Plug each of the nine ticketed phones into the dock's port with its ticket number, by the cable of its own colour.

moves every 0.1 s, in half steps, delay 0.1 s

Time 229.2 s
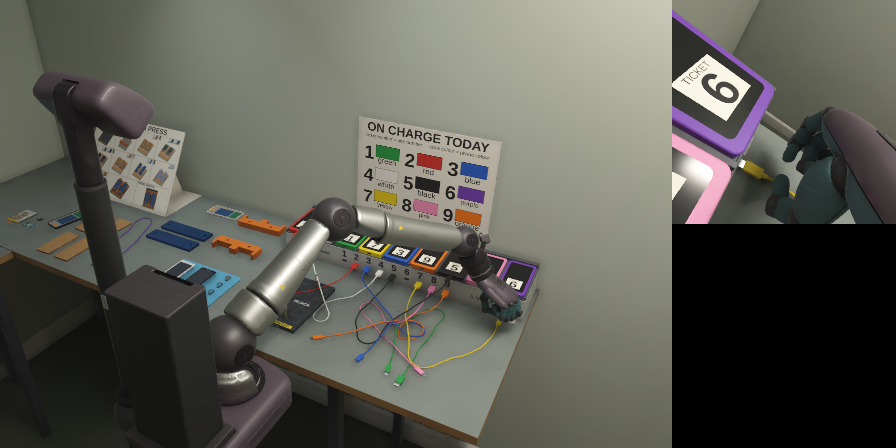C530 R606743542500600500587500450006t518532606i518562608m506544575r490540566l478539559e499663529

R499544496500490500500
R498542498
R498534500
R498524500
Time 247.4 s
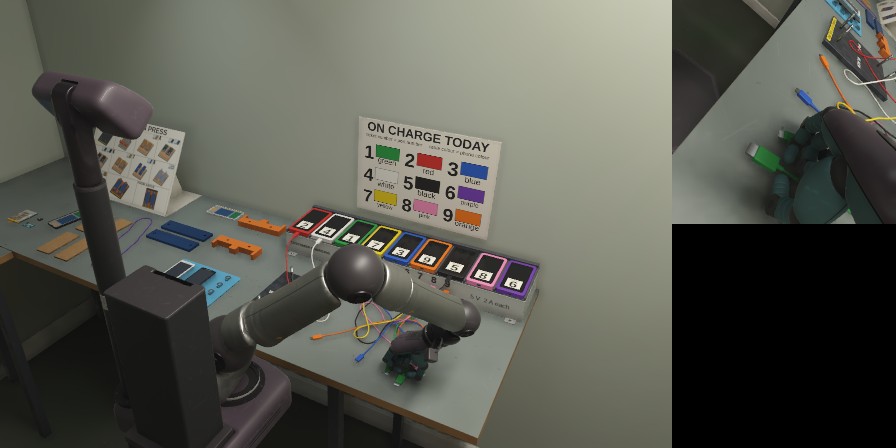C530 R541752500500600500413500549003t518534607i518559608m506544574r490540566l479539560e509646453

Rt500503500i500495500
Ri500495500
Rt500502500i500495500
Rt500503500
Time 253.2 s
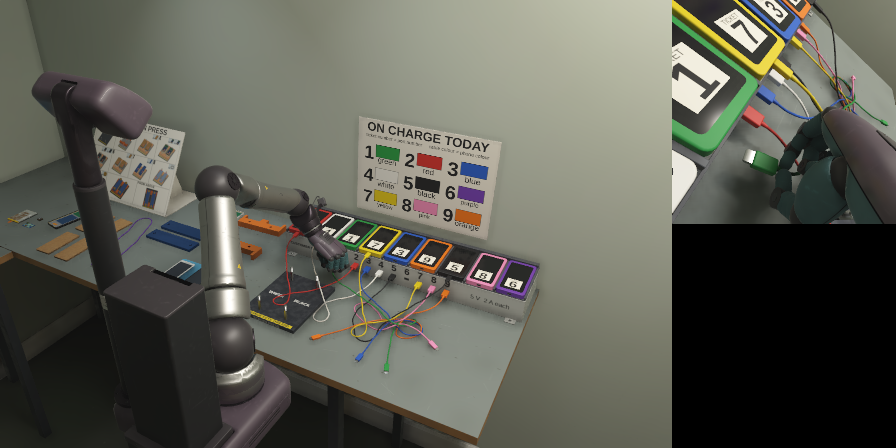C530 R499745596501600500587499450000t517538606i519552608m507544571r490540562l479540557e434650541

hold
hold
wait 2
R503498496
R505498497
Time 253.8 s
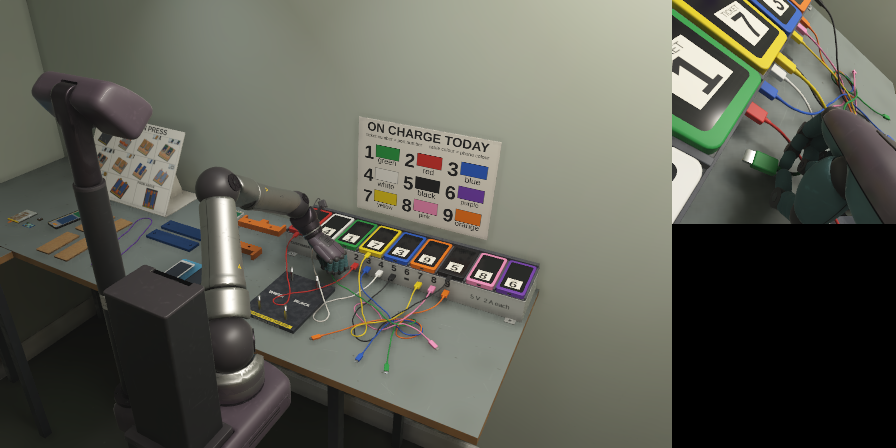C530 R499746596501600500586499449000t517538606i519552608m507544571r490540562l479540557e434650541

hold
hold
hold
R505498507499506496500
R509498516497512491500
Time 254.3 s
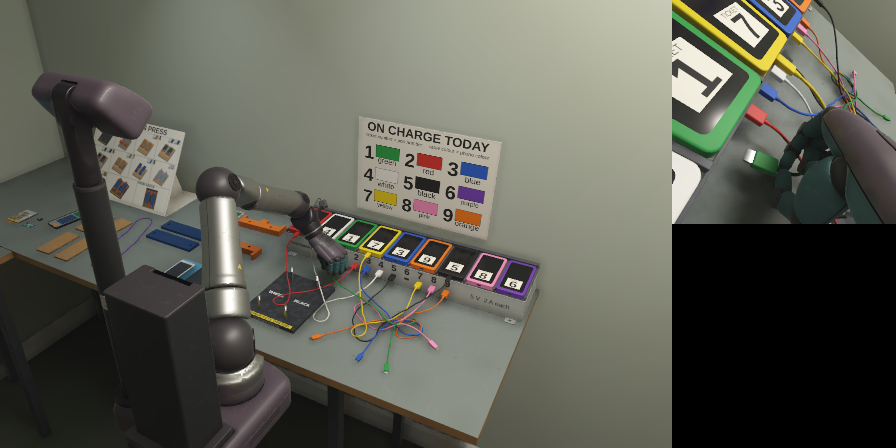C530 R500746596501600500586499449000t517538606i519552608m507544571r490540562l479540557e434650542

R513498521498516489500
R511500520499514492500
R509498516499510494500
R510498514
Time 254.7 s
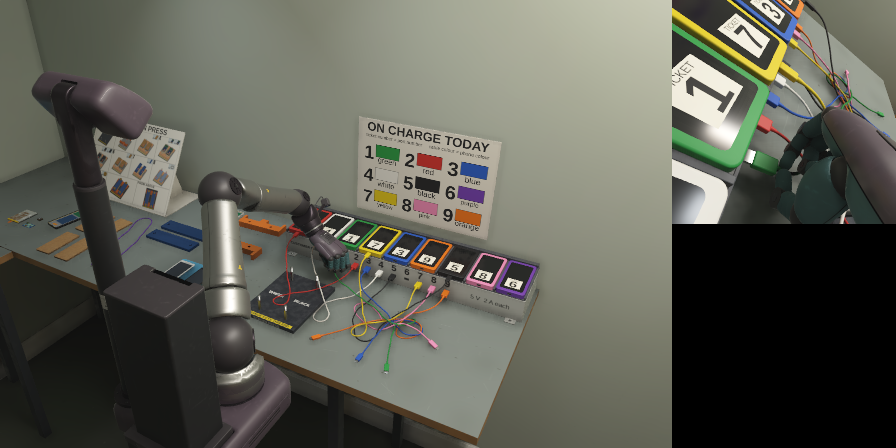C530 R502746599506600499582495443000t517538606i519552608m507544571r490540562l479540557e435655545

R510498512
R508498512
hold
hold
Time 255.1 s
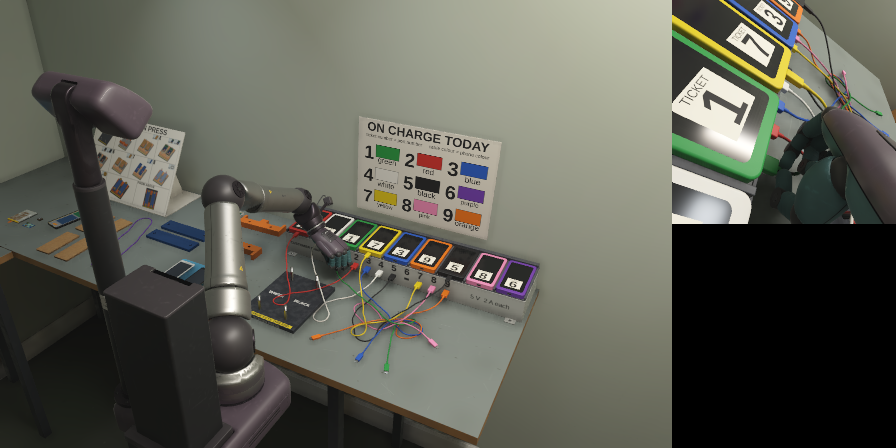C530 R503746602507600498580493441000t517538606i519552608m507544571r490540562l479540557e436658547

hold
Rt502505498i501495498m500500499
Ri501494497
Rt502506497
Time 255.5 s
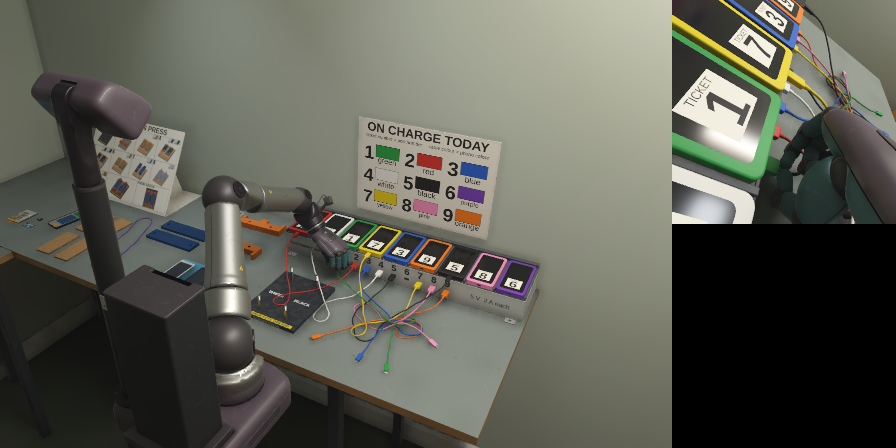C530 R503745602507600498580493441000t516538606i519552608m507544571r490540562l479540557e436658547

R504498503t502507497i501493496l500500499
R507498507t502508496i501492495m500500499r500501499
R508498512
R511498516t503509495i502491494
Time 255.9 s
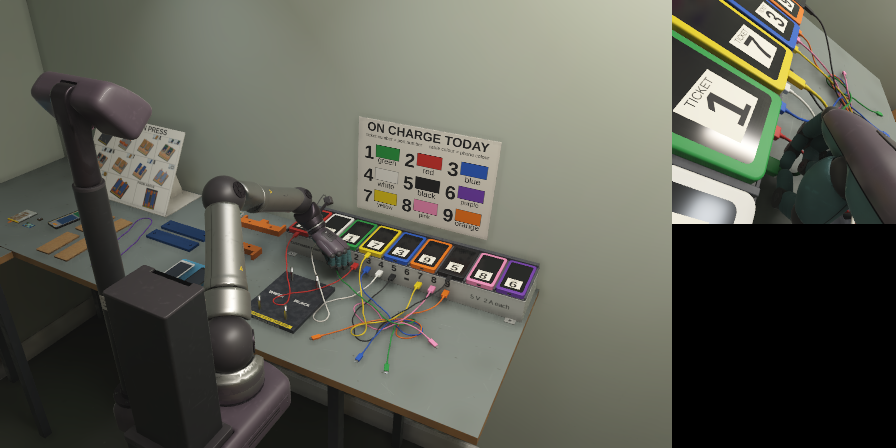C530 R503745602507600498580493441000t516538606i519552608m507544570r490541562l479540556e436658547

R509498518
Rt503510494i502489493m500500499r500500499l500500499
R503498507
R502498500t504511494i502488493r500500499
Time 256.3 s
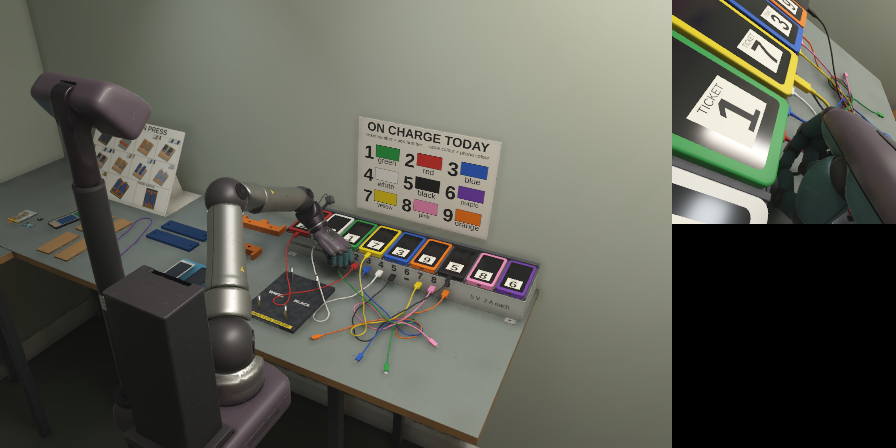C530 R504746604507600498580493441000t515539606i519552608m507544569r490541561l479540555e437660548

R498498498502498500500
R498500498t504512493i502487492m500500499r500501499
Rt504513492i503487491l500501499
hold
